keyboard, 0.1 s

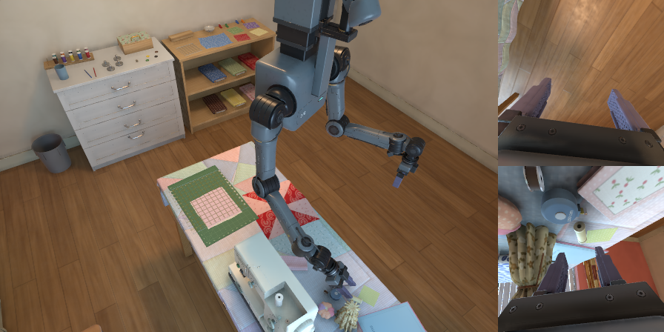R 410 1321 593, 64 70 -31, 44 0 90, 46. L 739 1211 1101, 0 100 0, 63 0 78, 94. Base. Camera 1395, 0 71 70, 100 0 0

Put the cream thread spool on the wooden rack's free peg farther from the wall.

R> d2 f4
